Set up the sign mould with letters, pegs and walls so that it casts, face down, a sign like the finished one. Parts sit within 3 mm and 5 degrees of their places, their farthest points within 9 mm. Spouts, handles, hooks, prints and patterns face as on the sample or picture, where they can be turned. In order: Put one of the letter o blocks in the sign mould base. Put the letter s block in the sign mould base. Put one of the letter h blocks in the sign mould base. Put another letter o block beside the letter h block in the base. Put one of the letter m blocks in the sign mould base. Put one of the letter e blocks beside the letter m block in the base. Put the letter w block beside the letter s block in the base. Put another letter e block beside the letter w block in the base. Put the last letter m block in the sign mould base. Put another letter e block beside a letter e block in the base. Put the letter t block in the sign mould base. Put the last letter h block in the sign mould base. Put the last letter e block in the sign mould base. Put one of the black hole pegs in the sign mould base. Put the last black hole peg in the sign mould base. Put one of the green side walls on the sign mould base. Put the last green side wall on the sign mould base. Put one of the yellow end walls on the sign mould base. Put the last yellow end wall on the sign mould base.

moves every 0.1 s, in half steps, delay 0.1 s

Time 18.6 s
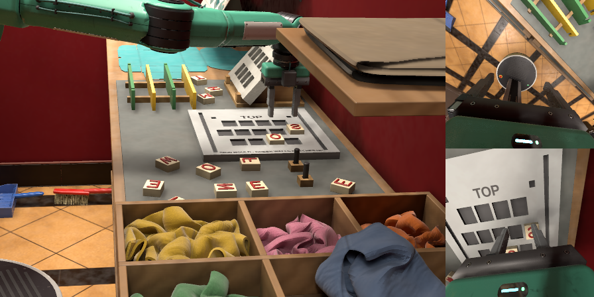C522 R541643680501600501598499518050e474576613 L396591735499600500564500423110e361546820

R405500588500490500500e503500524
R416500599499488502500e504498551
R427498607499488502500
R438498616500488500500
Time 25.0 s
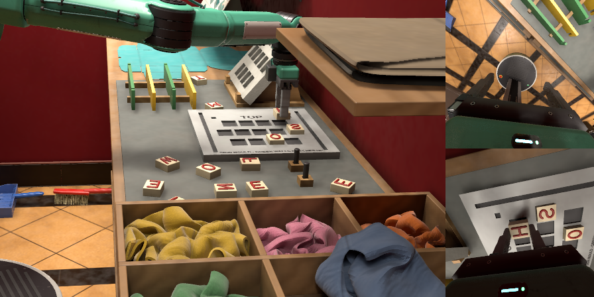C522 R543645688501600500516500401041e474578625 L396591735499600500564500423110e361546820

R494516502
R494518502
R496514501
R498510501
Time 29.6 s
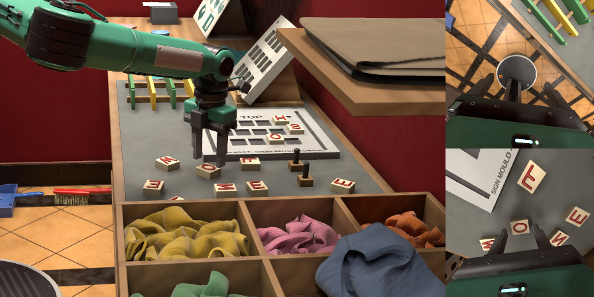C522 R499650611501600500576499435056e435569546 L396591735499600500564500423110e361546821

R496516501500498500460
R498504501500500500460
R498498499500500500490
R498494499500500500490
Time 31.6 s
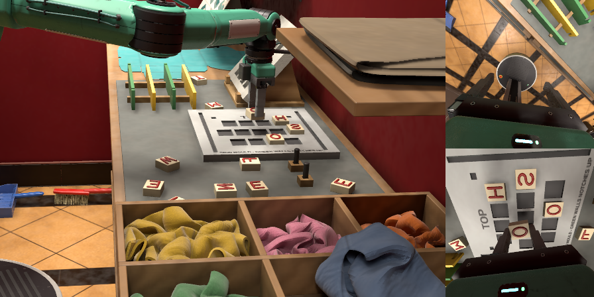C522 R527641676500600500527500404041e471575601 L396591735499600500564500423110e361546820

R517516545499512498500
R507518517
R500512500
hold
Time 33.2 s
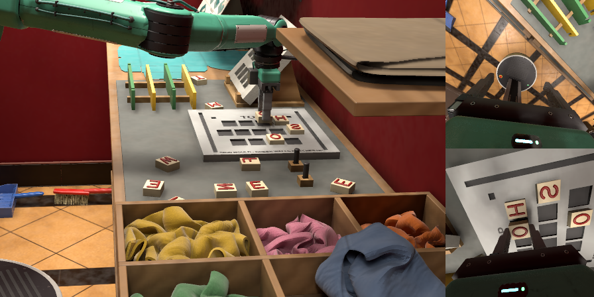C522 R532648687501600500516500401041e473579614 L396591735499600500564500423110e361546820

R498510501
R498506501
hold
hold
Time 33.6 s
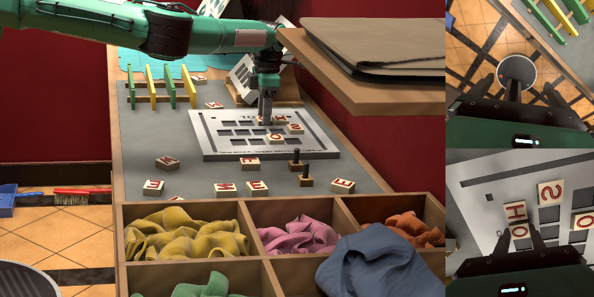C522 R533650687501600500516500401041e473580614 L396591735499600500564500423110e361546820

R496500499500502500515
hold
R498498501500500500500
R498496501
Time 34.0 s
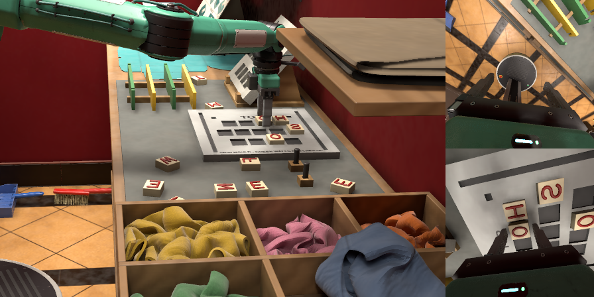C522 R533651687501600500515500401056e473580614 L396591735499600500564500423110e361546820

R496484499500498500500
R494464493500496500500
R487454470500484500500
R473464437500466500500
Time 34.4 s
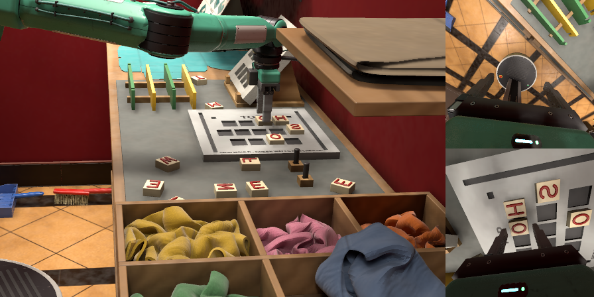C522 R532646686501600500519500402056e473579613 L396591735499600500564500423110e361546820

R461480407500450500500
R456490390500440500500
R452496385500436500500
R449498381498436501500
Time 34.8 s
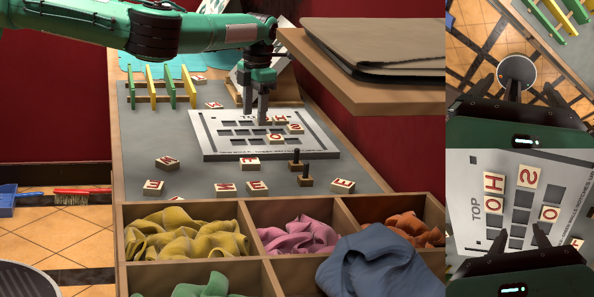C522 R524642666502600500554499416056e469576593 L396591735499600500564500423110e361546820

R450498383498436501500e447482397
R452496383498434501500
R452496383498434501500
R450498383499436502500
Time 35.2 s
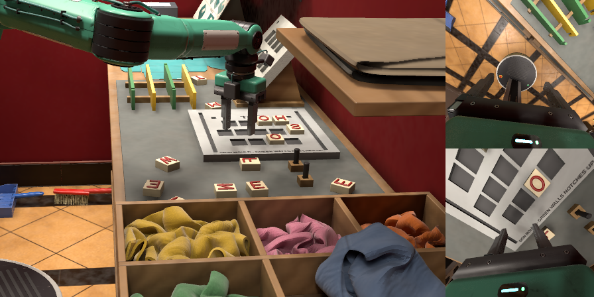C522 R514642640502600500587498451056e457572570 L396591735499600499564500423110e361546820

R450498385501436502500
R452496385500436500500
R452496383498434501500
R450498385498434501500
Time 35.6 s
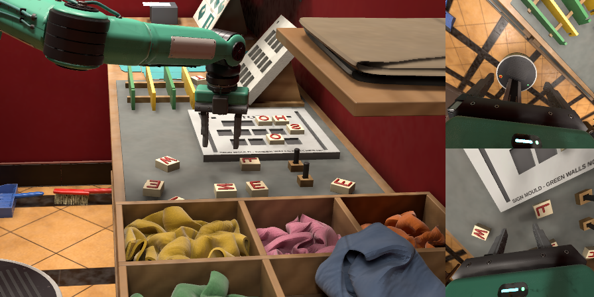C522 R502642612501600500600499503056e436568547 L396591735499600500564500423110e361546821

R450498385498436501500
R450498383498436501500
R452496385498434501500
R453496387498434501500e416482462
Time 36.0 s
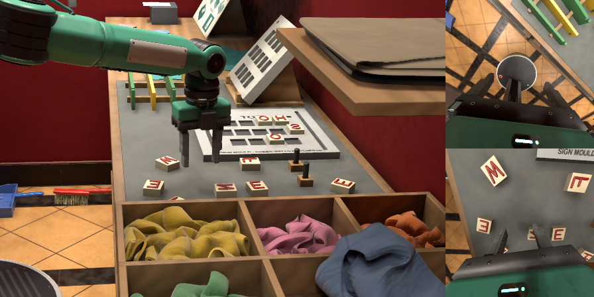C522 R494643590502600500590498543056e421565538 L396591735499600500564500423110e361546821

R456502396500442500500e425490470
R462508411500450500500e440490480
R474514439498464501500
R485518469498482501500
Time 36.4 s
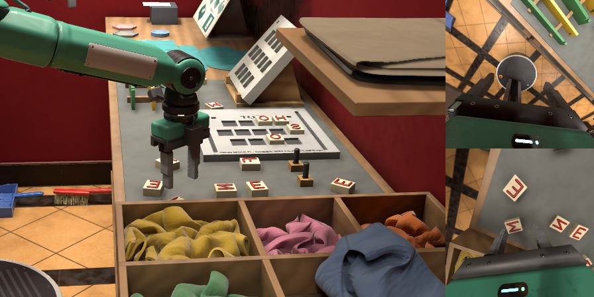C522 R485644569502600501566498575056e404561531 L395591735499600500564500423110e361546821

R493514492
hold
hold
R498496501500500500500
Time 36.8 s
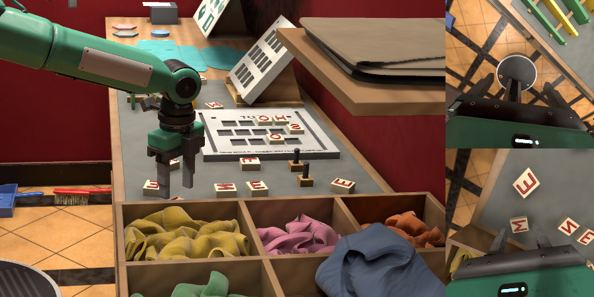C522 R484647567501600500562499578056e402560531 L396591735499600500564500423110e361546821

hold
hold
R499514502
R498530501500498500500
R500534500
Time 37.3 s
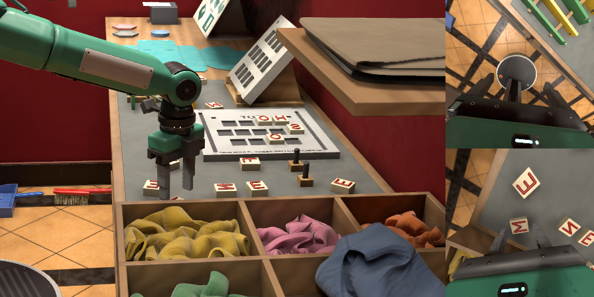C522 R484649567501600500562499579056e403560531 L396591735499600500564500423110e361546821

R498528501500500500460
R498514501500500500460
R496502501500500500460
R496502501500500500490
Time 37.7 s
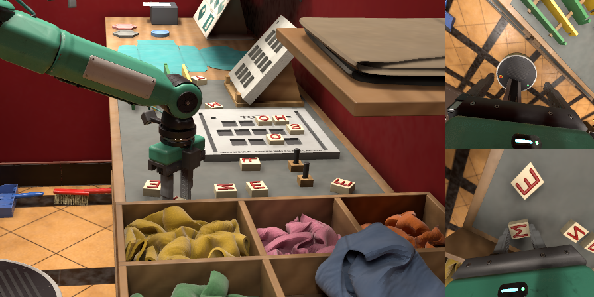C522 R485654567501600500561499579041e405560532 L396591735499600500564500423110e361546821

R498498501500500500490
R498478501500500500490
R499454504499502498500
R503438524499514498500
R511438551500528500500
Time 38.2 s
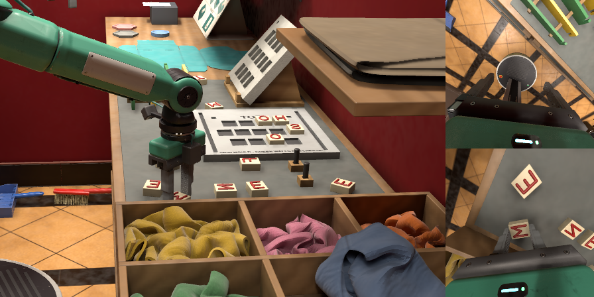C522 R485650567501600500562499579041e404560531 L396591735499600500564500423110e361546821

R524458583501544502500e548516515
R532480605500558500500e572524525
R536494617500564500500
R535496621502566499500
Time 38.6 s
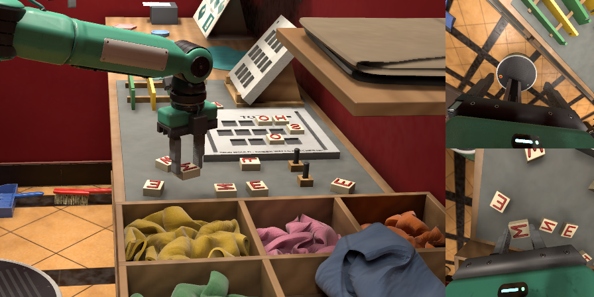C522 R490641583501600500583499556041e412563534 L396591735499600500564500423110e361546821

R535498621502568499500
R534498619502568499500
R535498621502568499500
R535498621499570498500
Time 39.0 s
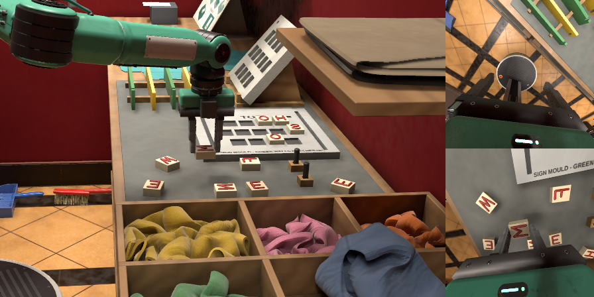C522 R498641609501600500600499510041e431567544 L396591735499600500564500423110e361546821

R534500619499568498500e587514579
R535498621502568499500
R535496621502568499500
R535498621500568500500
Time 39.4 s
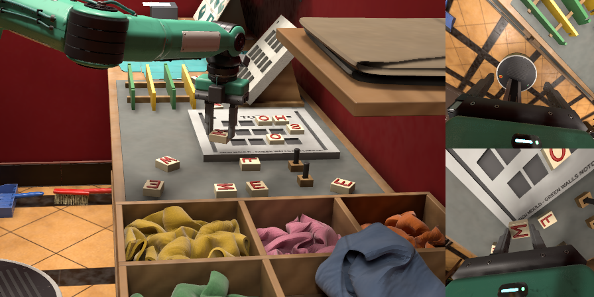C522 R506641634501600500592499460041e449571560 L396591735499600500564500423110e361546820

R535498621499568498500
R535496621501570498500
R534498619501568498500
R533500615502566499500
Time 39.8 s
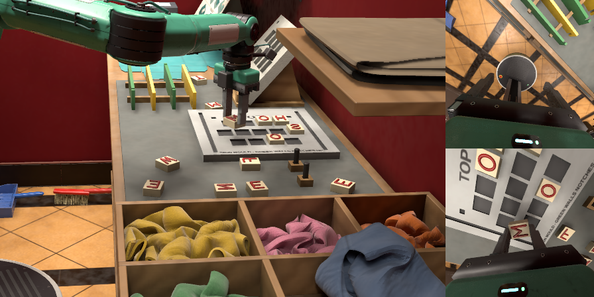C522 R514641661501600500560500420041e464574581 L396591735499600500564500423110e361546820

R530502604502558499500e537506606
R522506585499548498500
R512514549499530498500
R503518518
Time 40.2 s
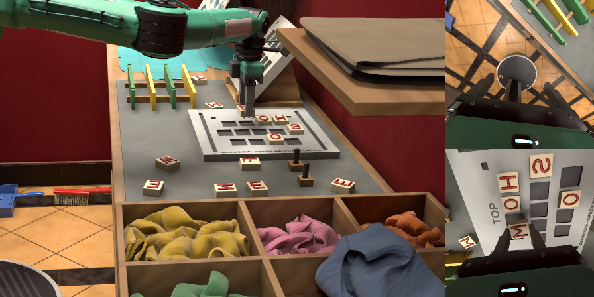C522 R521642683501600500522500402041e472576603 L396591735499600500564500423110e361546820

R500512500
hold
hold
hold
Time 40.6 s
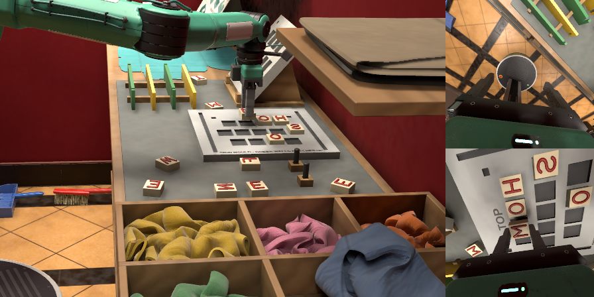C522 R521645685501600500517500401041e472577605 L396591735499600500564500423110e361546820

hold
hold
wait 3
R496508501500502500500
R496516499
